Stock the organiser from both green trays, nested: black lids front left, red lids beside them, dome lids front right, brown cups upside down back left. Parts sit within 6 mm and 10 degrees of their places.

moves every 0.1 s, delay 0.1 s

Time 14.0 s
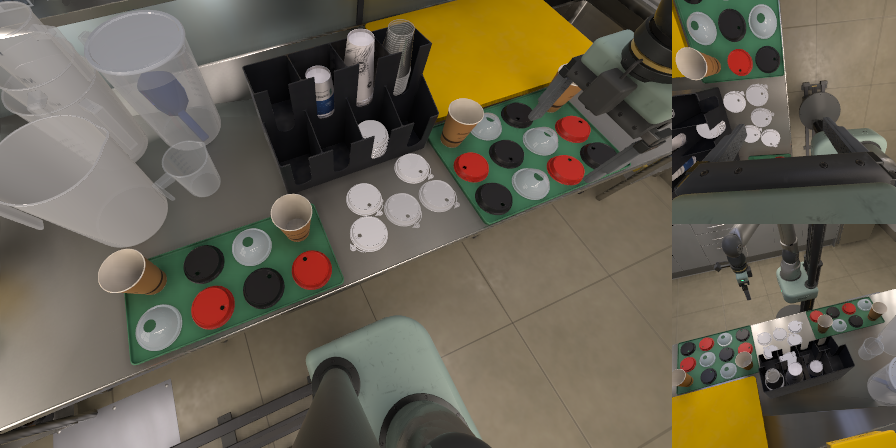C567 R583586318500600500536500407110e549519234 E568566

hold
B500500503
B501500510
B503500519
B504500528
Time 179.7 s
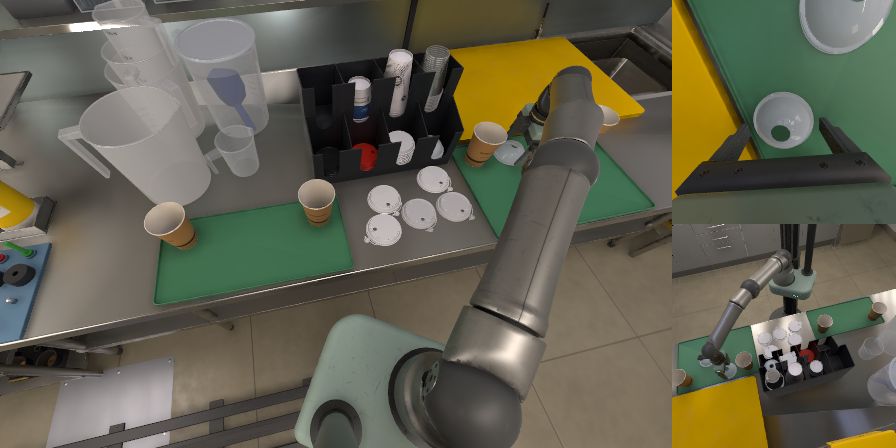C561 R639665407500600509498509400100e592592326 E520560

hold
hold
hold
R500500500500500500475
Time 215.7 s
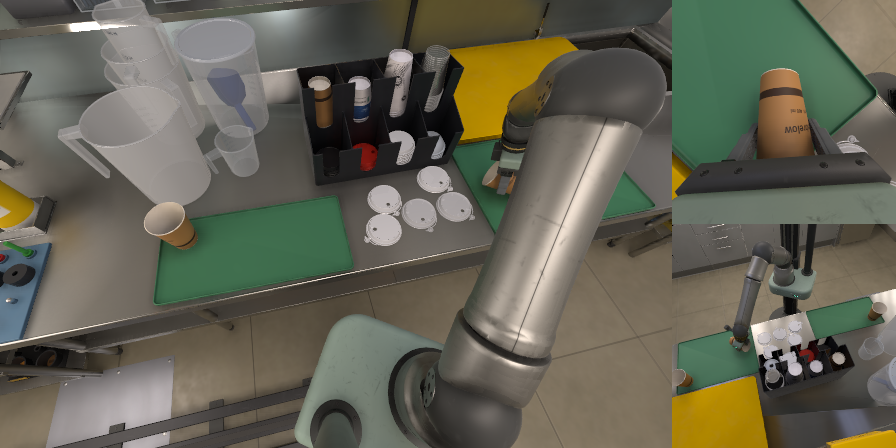C561 R619660372525596488455500411068e568551314 E520560

R500506500
hold
hold
R499501500500500500528
hold
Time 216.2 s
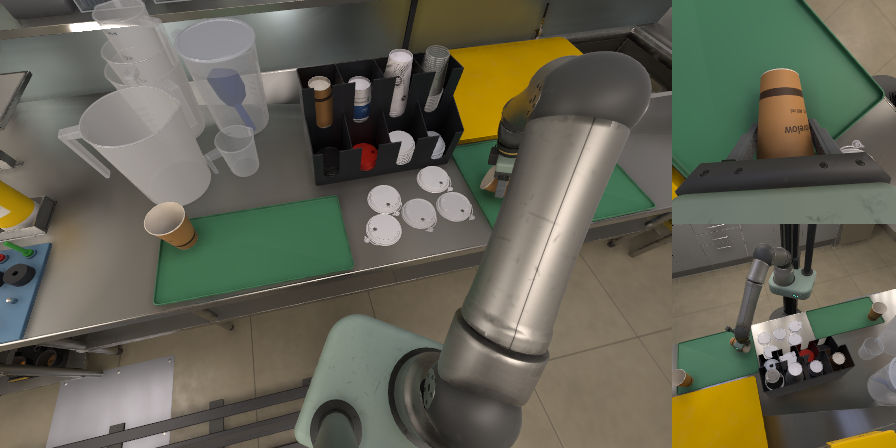C561 R619663372526596487455500411068e568553316 E520560

R500500500
hold
R501500500500500501500
R502501499503500507500
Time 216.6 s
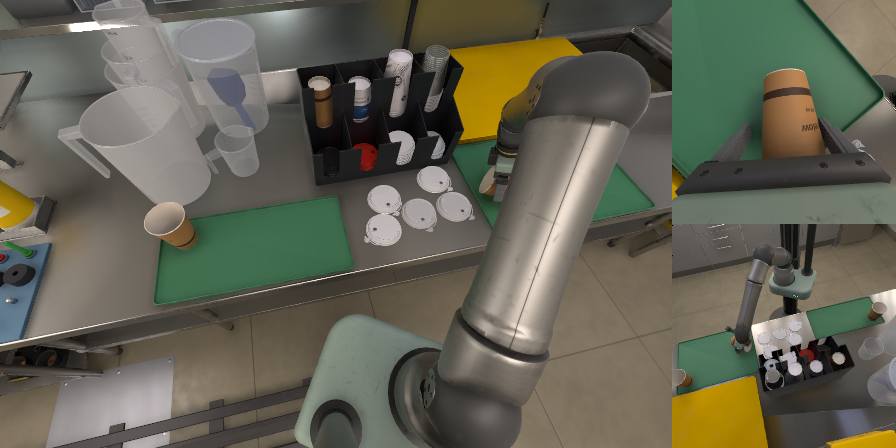C561 R619663372526596487455500411096e568553316 E520560

R503501498507501514500
R506500497510501520500
R506500497511500523500
R507500497512500524500
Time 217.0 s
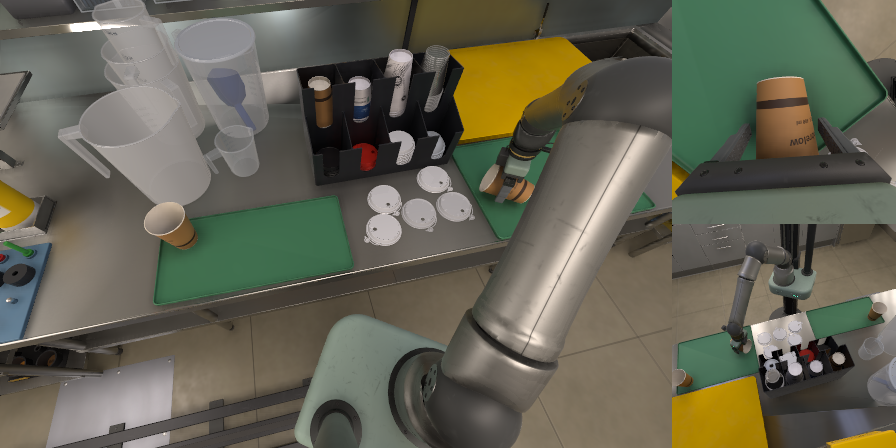C561 R620663371507600496454500411096e578551311 E520560

R506500497512500525500
R506500497513500525500
R506499497513500525500e550522473
R507499497512500525500
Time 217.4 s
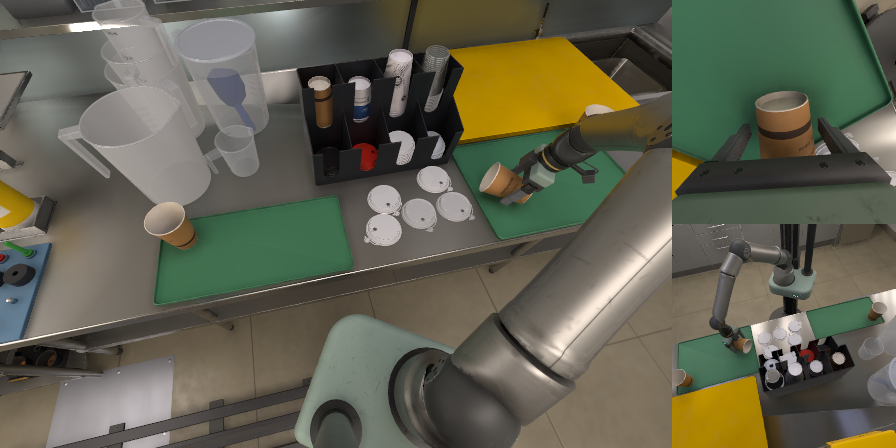C561 R622663370472595514454500411096e598555299 E520560

R508499497512500525500
R507499497513500526500
R507499496513500525500
R508499496512500525500
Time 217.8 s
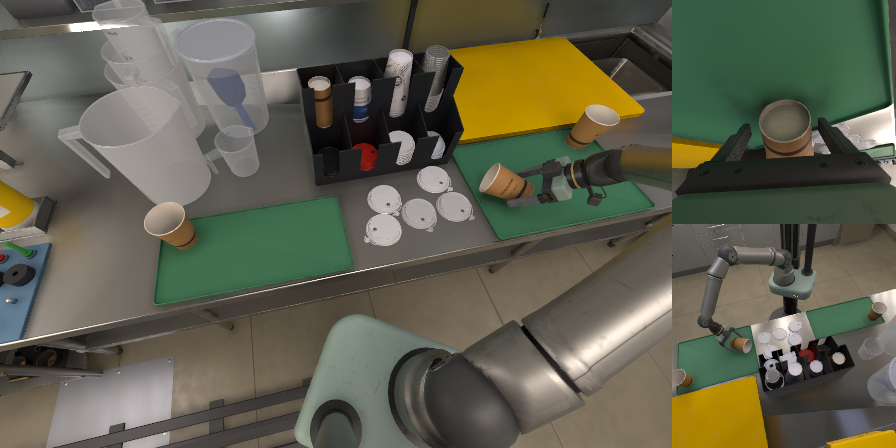C561 R625663369440574530455500411096e617569289 E520560

R508499496511500524500
R508500496510500519500
R505500497508500514500
R502500499504500508500
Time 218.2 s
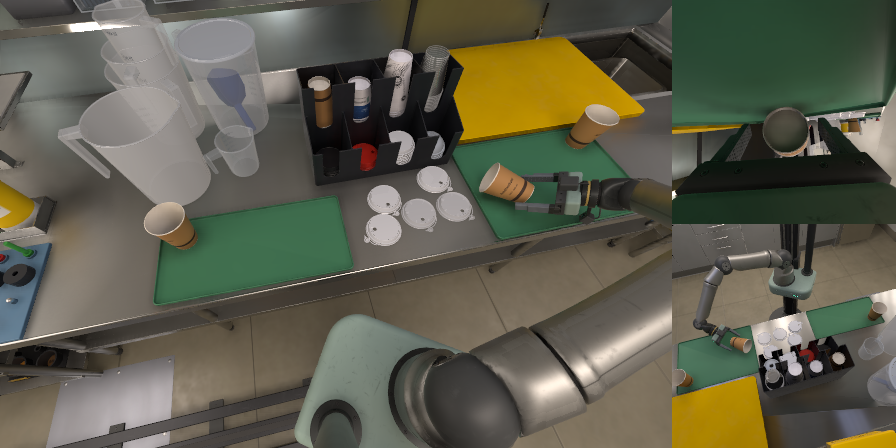C561 R629662367420544541455500411096e628587284 E520560

hold
hold
hold
R500500500500500500460
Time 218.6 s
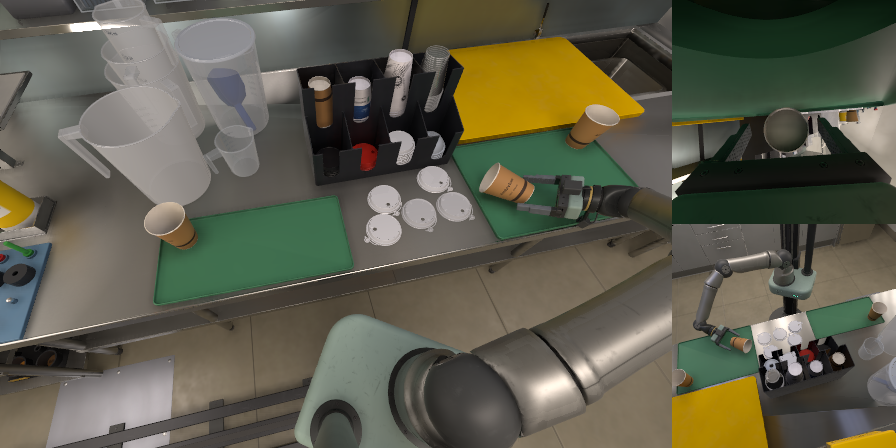C561 R630662366417537542455500411096e630592283 E520560

R500500500500500500460
R500500500500500500471
hold
R500497500
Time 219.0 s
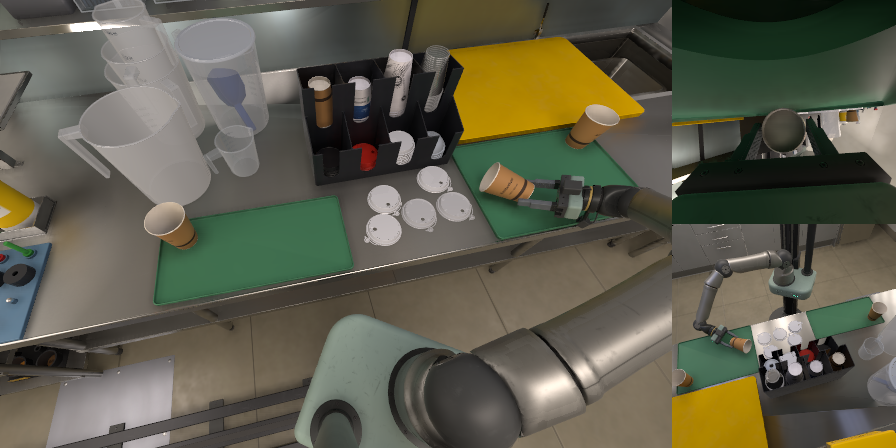C561 R630662366417537542455500411061e630592283 E520560

R498485500499497498500
R494472500499493494500
R481468501500488489500
R470468502501483486500
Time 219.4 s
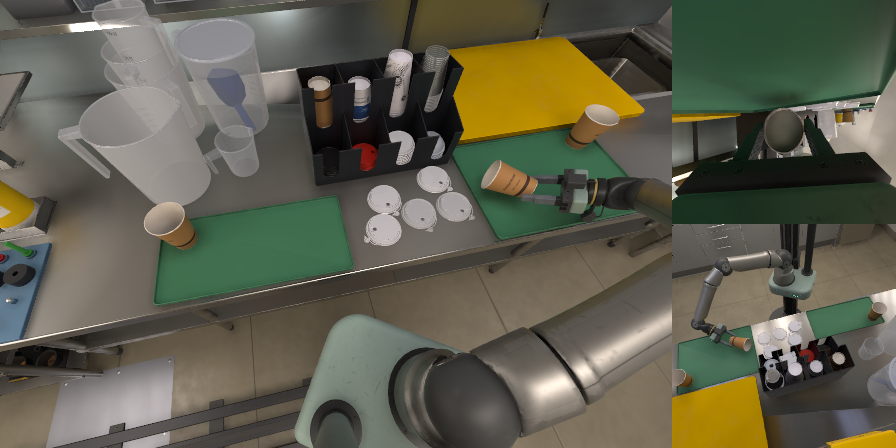C561 R628656366417541538459501409056e628586284 E520560

R462469504502479483496
R460470504502477482500
R460471503502478481500e467460513
R461471504502478481500e466463510
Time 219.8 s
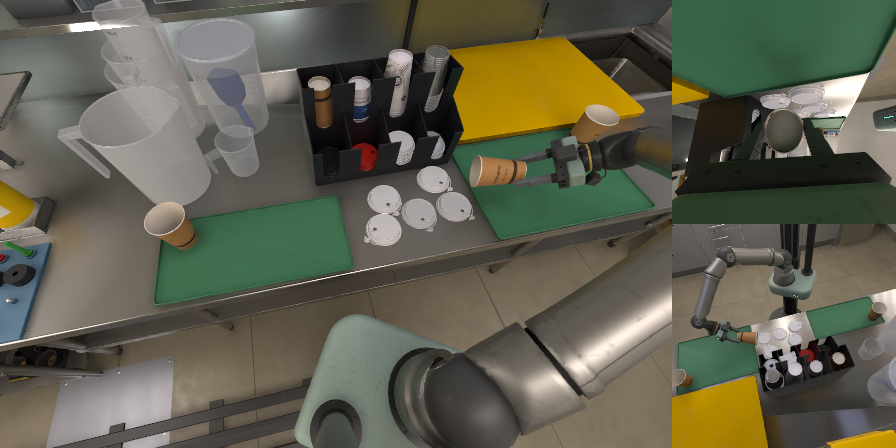C561 R613642368422561515489510401055e616568290 E520560

R461470504502478481500
R461470506502478481500
R462470506502478482500
R462471506503478483500
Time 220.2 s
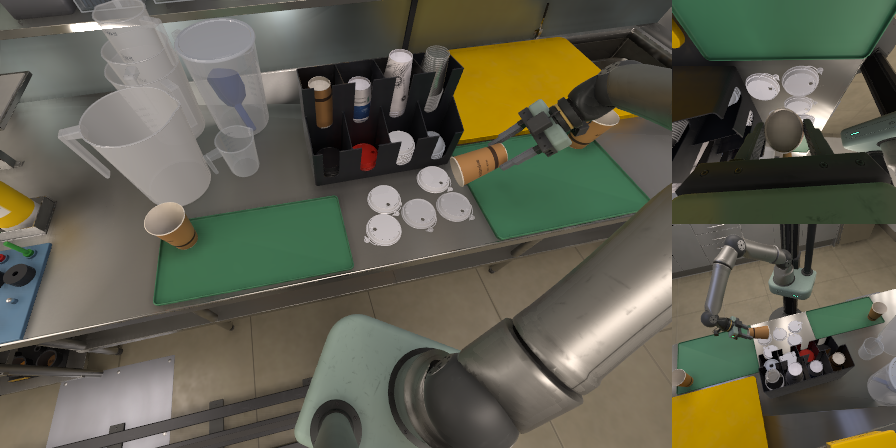C561 R596629370442581494526511404054e600552294 E520560

R461472507505479484500
R459472508506481485500
R457474509507482487500
R456476510508482489500
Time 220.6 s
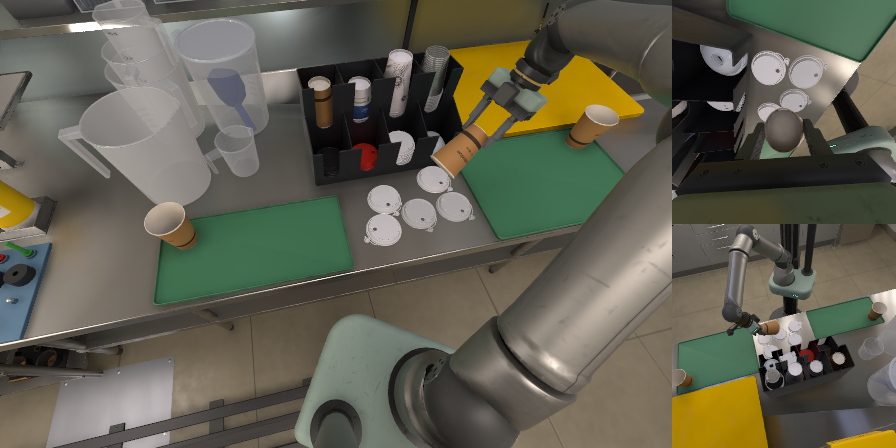C561 R579617374467593485557506418054e583541296 E520560

R455478510510483491500
R454479511511484493500e478488493
R453479512511484494500
R453480513512484495500
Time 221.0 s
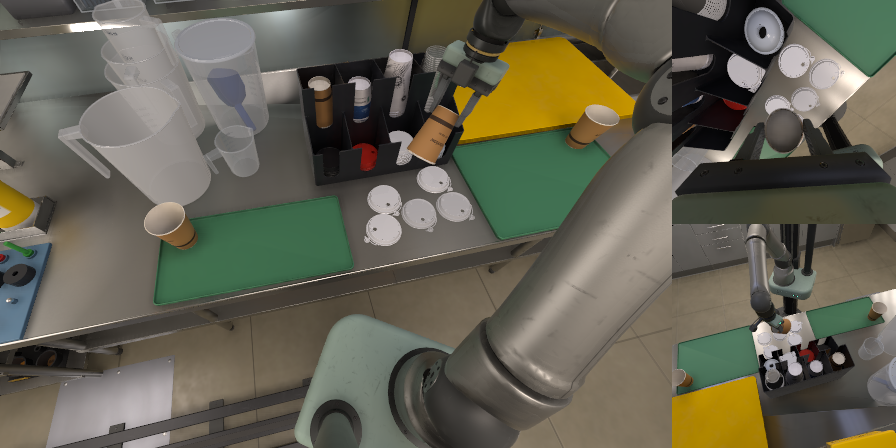C561 R559606378485599492577507436054e570534294 E520560

R451481512512484495500
R452480512512485495500
R451480513512485495500
R452480512512484495500
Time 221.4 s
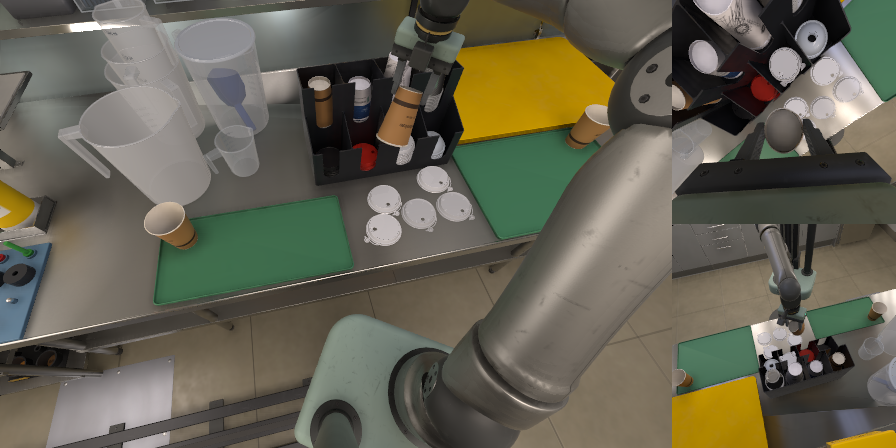C561 R538598384493599508590509458053e561531292 E520560

R451480512512484494500
R451479513512485494500
R451479515513485495500e485502506
R454481519513484496500e486505511
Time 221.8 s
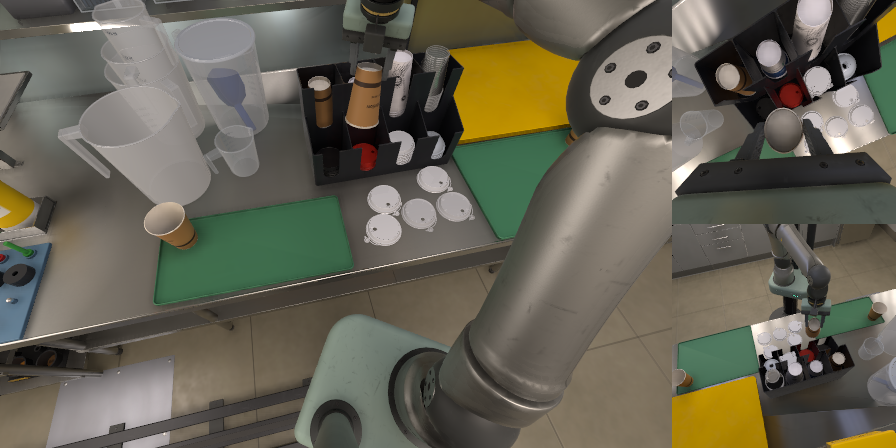C561 R516589390499597524598506483053e552530292 E520560

R458485529512485497500e485511520
R464490539511486498500
R474496548509488499500
R483500550508490500500
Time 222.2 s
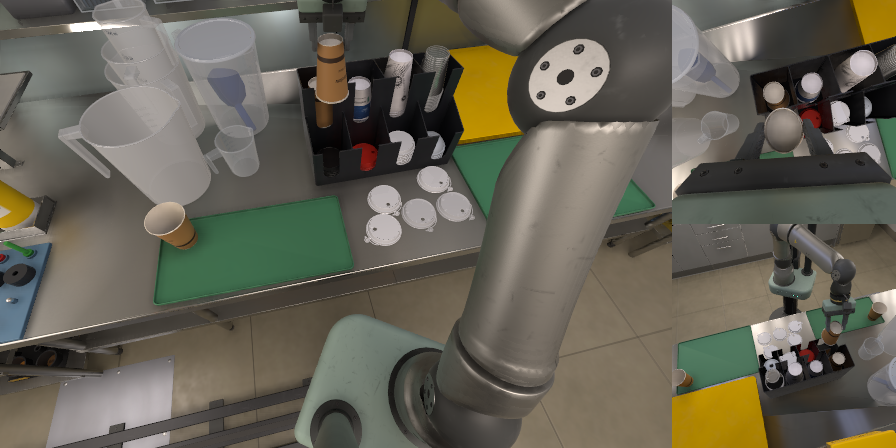C561 R498582403496591541600501506053e546535301 E520560

R489502544507492501500
R493501533505495501500
R497500517
R499501506501499500500
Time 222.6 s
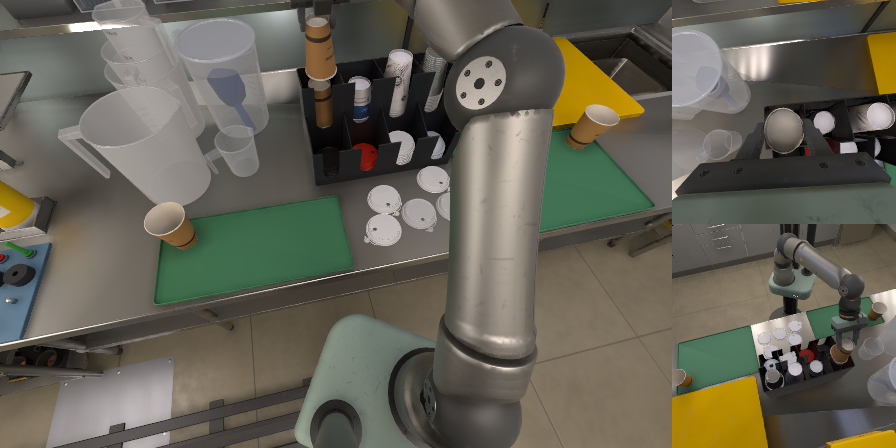C561 R492582421491587548598500519053e540547315 E520560

hold
R501500500
R501503500
R500511499500500502500
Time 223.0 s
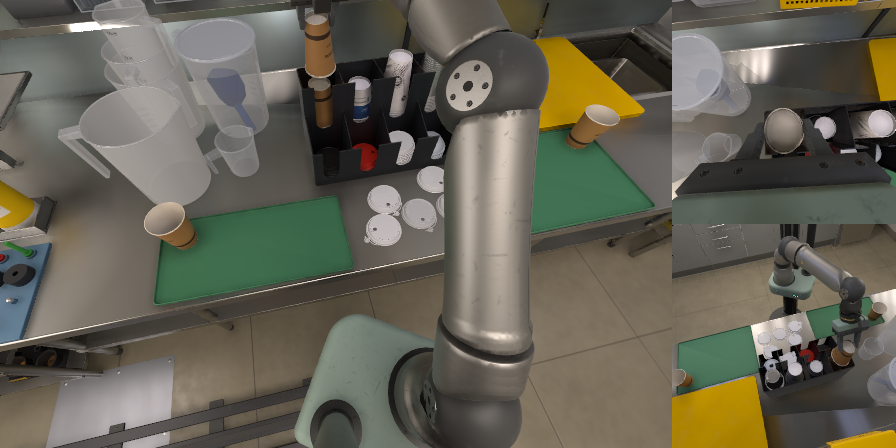C561 R492582423490587549598500520053e539547315 E520560

R499522499499500504500
R500532500
R500536500
R500533500
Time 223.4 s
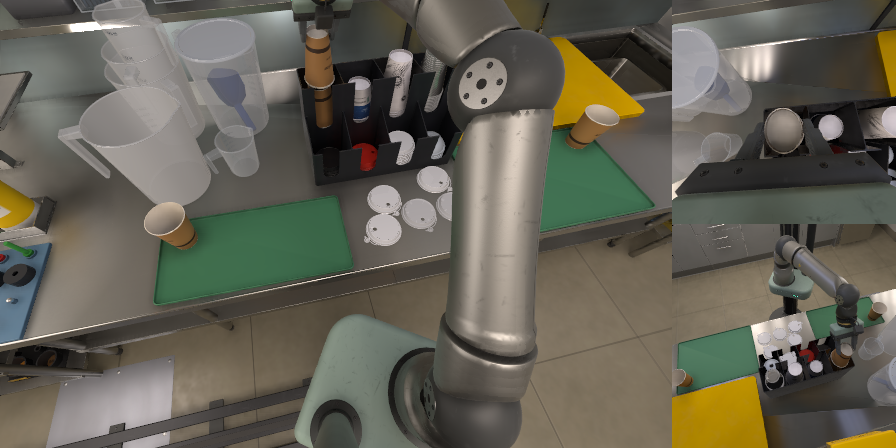C561 R492591423487587548598504519053e542547315 E520560

R501526500
R501522500e505503503
R500518500e505503503
R500510500
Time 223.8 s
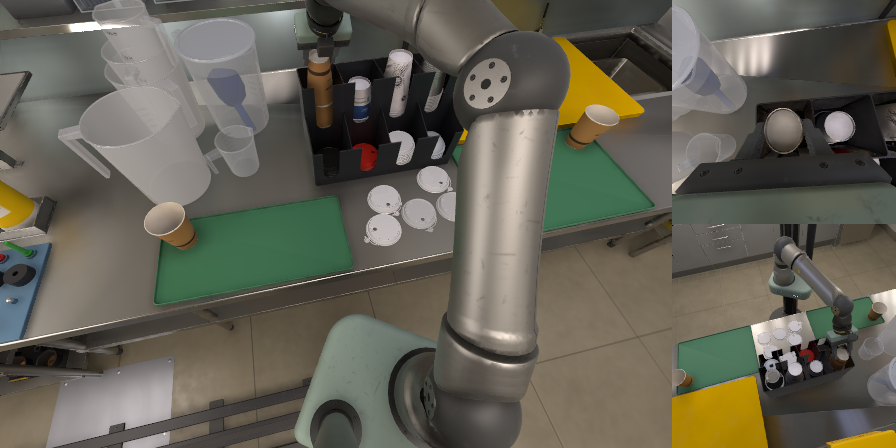C561 R492603423487587548598504519053e545548316 E520560

hold
hold
R500499500500500500540
R500500500500500500540
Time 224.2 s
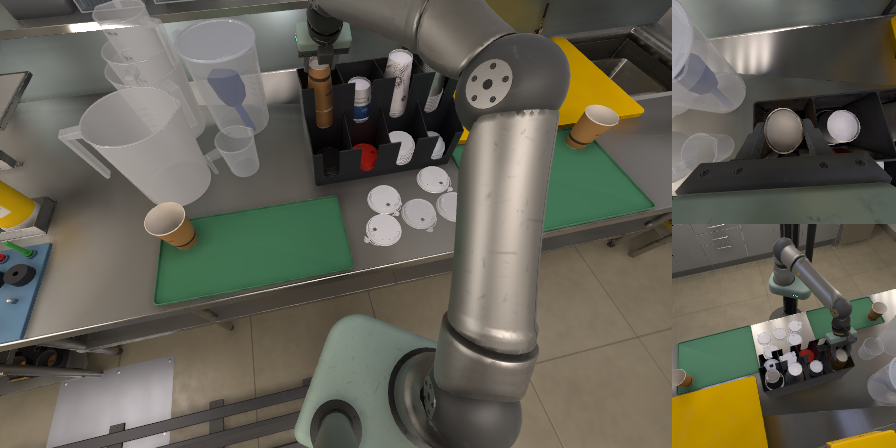C561 R492606423487587548598504519053e545548316 E520560

R500500500500500500535
hold
hold
R500492496
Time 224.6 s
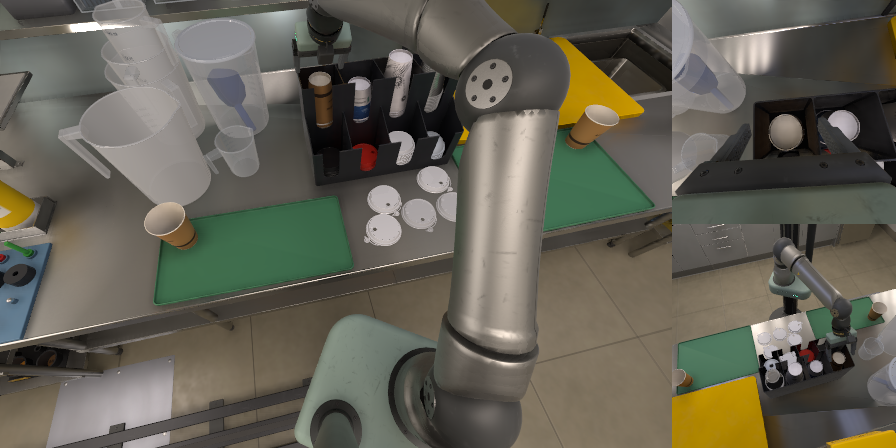C561 R492606423487587548598504519097e545548316 E520560

R500479491
R498477476499502499500
R495487459497504499500
R493494447496504499500
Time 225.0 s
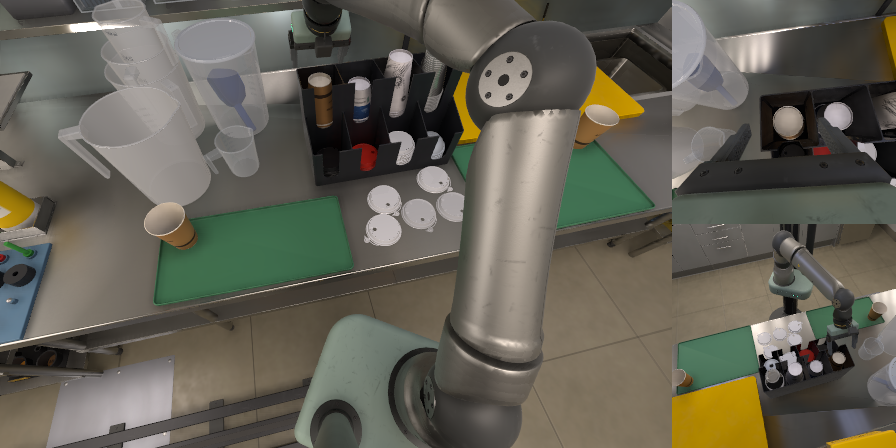C561 R491599415489587548598503517097e545544312 E520560

R493497444496504498500
R493498444496504498500e499476465
R492498444495505498500
R490499445493506499500
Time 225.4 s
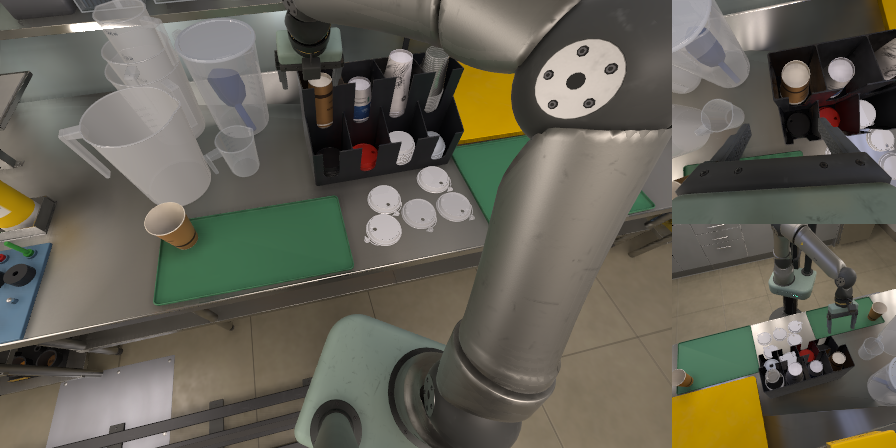C561 R488597391494590543599502511097e545531295 E520560

R484502445491508500500
R477507448488512500500
R470511452485516501500
R464514456482519503500
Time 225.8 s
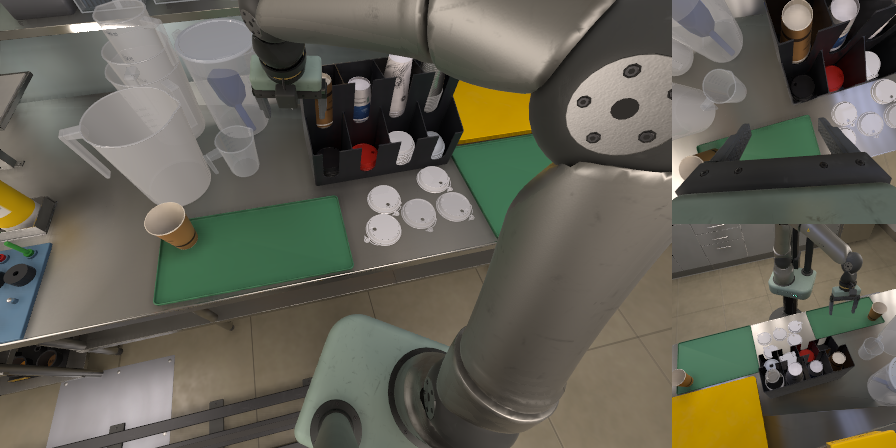C561 R479599368499595531600502495097e541526284 E520560

R461516458480521504500
R458518460479521505500e484515525
R457517461480521506500e486515523
R457516462481522508500
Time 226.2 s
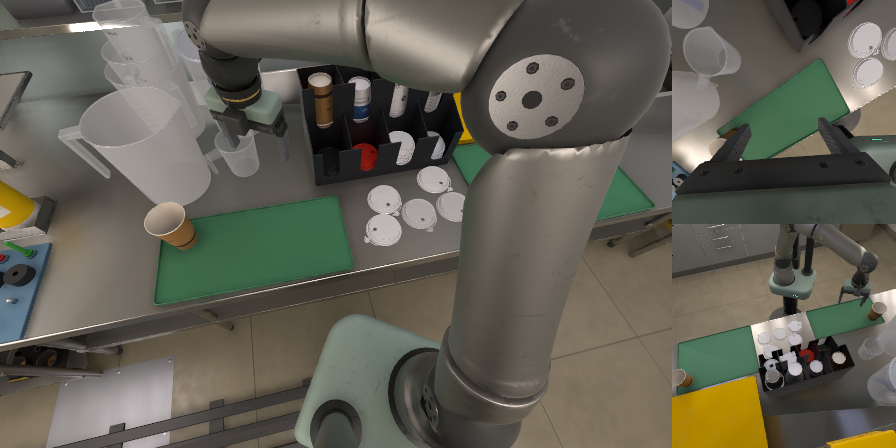C561 R462606350498600502593503463097e534530292 E520560

R455516461482522511500
R455516463483521512500
R455515464484521513500
R456517469485522515500
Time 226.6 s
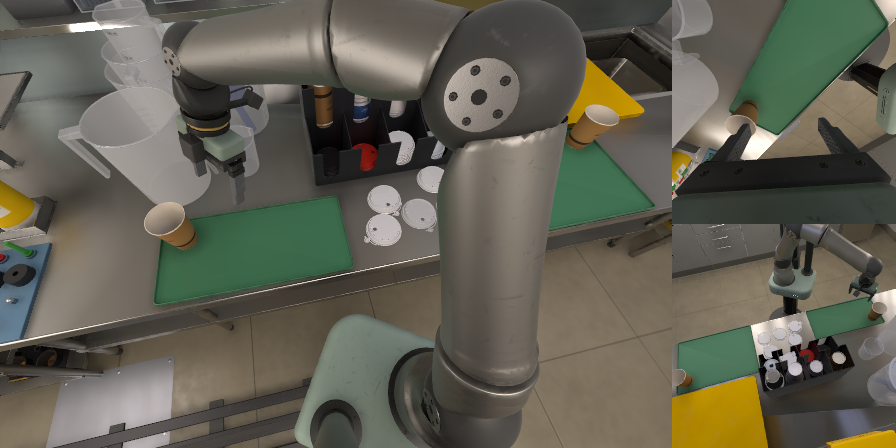C561 R442613333479596480575503434097e529534297 E520560

R459520478486522516500
R464525491487522517500
R468531503489522519500e510520528
R474535516491522520500e515529538
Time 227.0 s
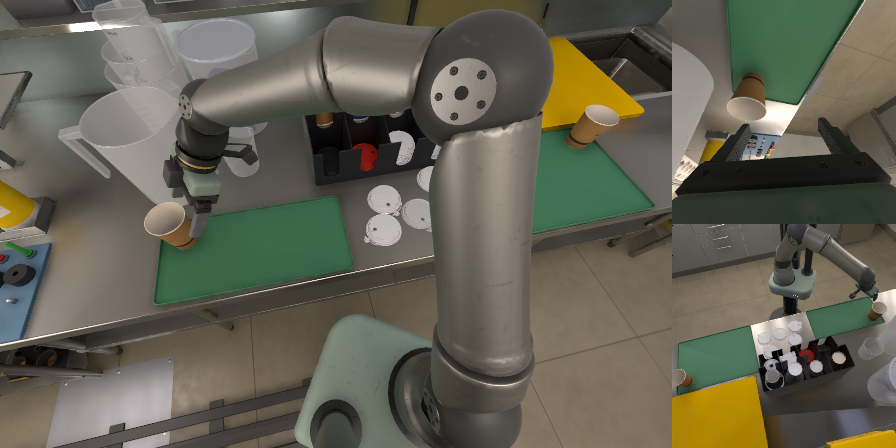C561 R425623325450582473549502413097e528537302 E520560

R478539526492522520500e518541546
R482537528494520518500e519547547
R487530525495517514500e519548541
R493518516497511509500
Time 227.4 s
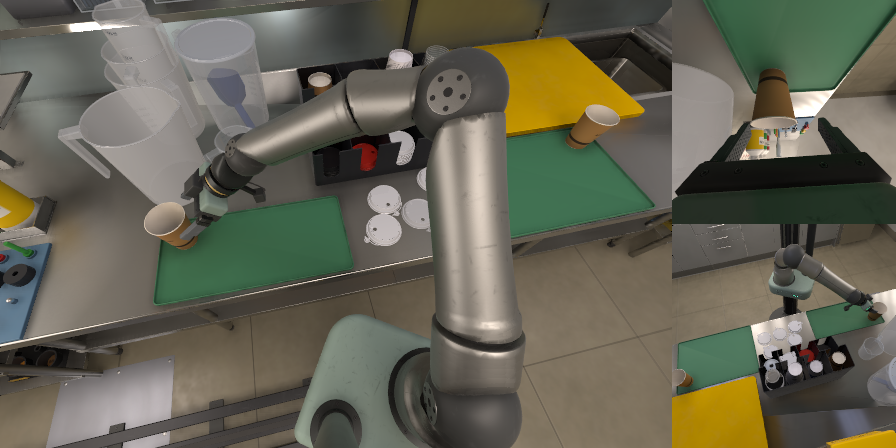C561 R416639335423562485520500402097e535554320 E520560

R497508508
R500501502501501502500
hold
R500500501500500500514
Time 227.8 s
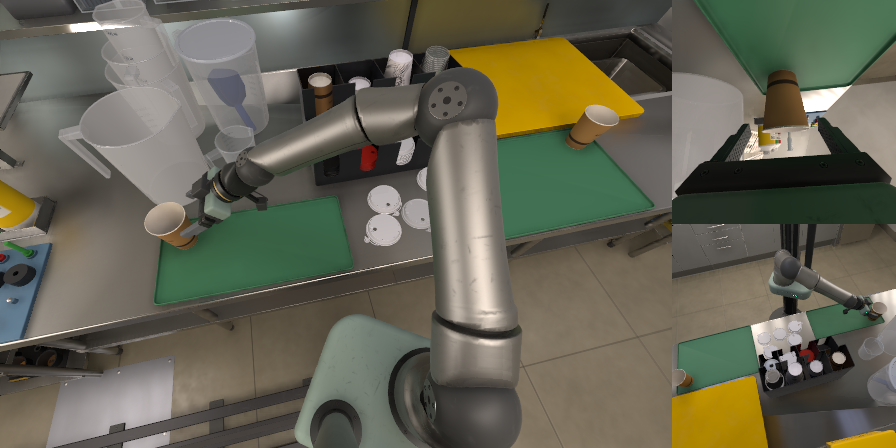C561 R415642338419557489513500401097e539563327 E520560

R493505498
R483514496
R476520496
R472521496
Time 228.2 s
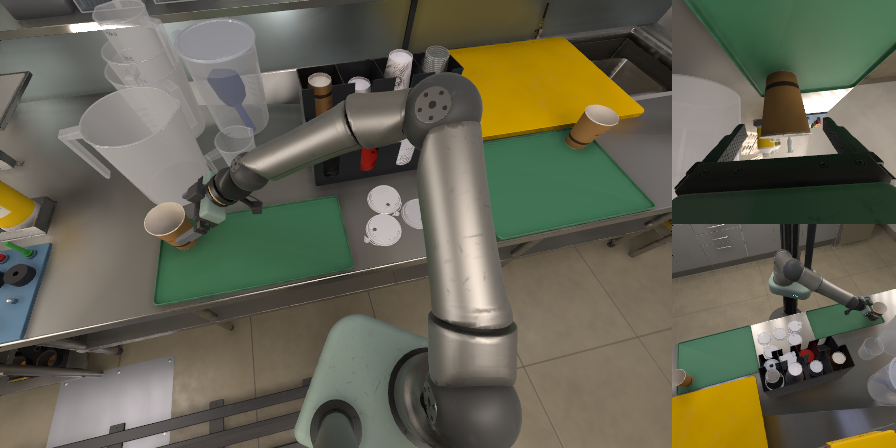C561 R410646337419557489513500401110e535565328 E520560

R474518496
R479515497
R487509498
hold
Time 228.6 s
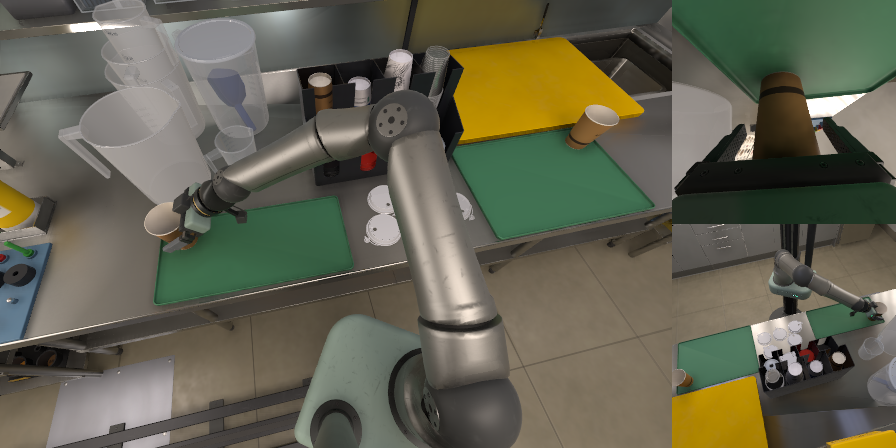C561 R400653336419557489513500401110e525573330 E520560

hold
R500500500
hold
R500500500500500500460
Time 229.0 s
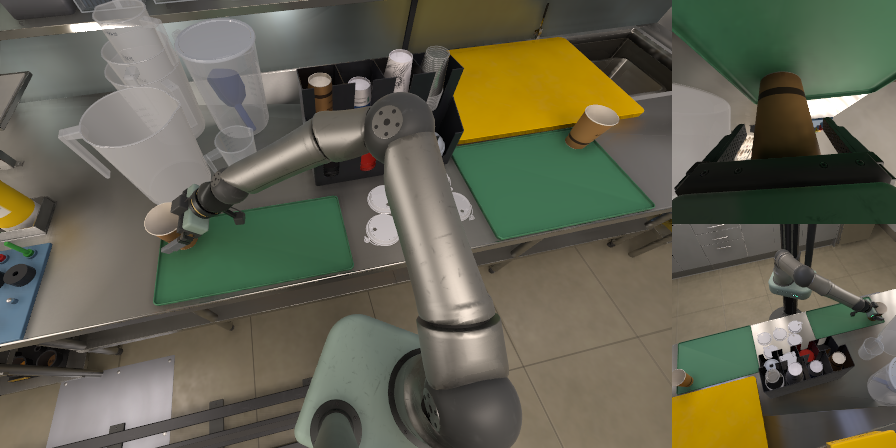C561 R399654336419557489513500401110e523573330 E520560

R500500500500500500460
R500500500500500500471
hold
R502498500501500499500
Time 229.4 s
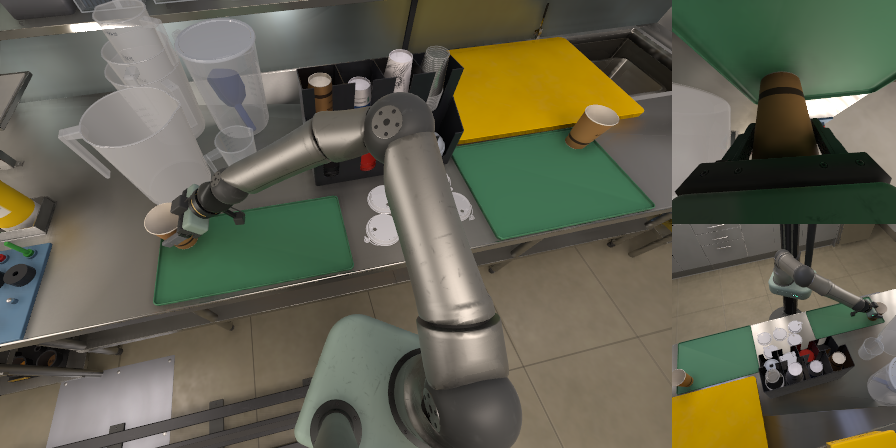C561 R399654336419557489513500401075e523573330 E520560

R507491499501499494500
R514485498502497488500
R526489498505496481500
R537498499506495476500
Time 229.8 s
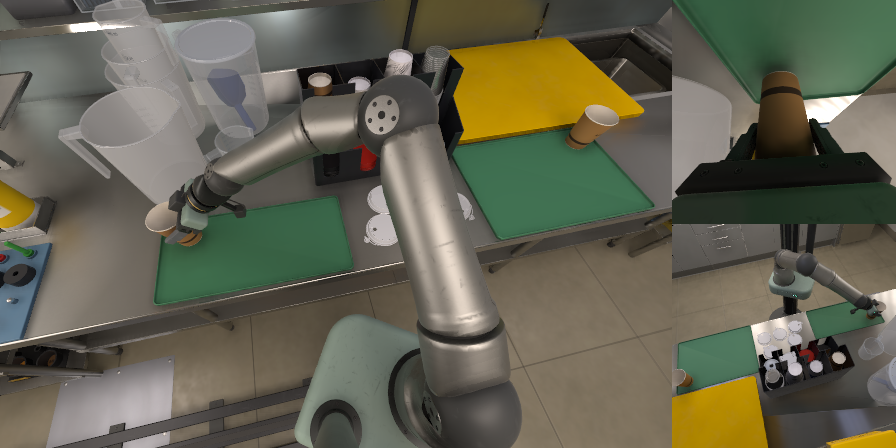C561 R404650335427567488516501401070e520563324 E520560

R542501498506495474496
R544502499506495473500
R545503499507494473500
R546504499508494473500
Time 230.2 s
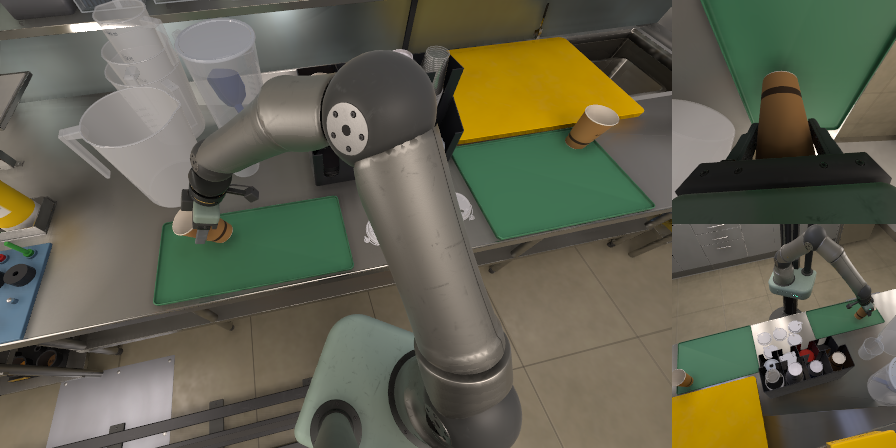C561 R422650334459591491525501403069e510545304 E520560

R546505500508495473500e484490474
R545506500509495473500e485494478
R545507500509494473500
R545506499510494474500
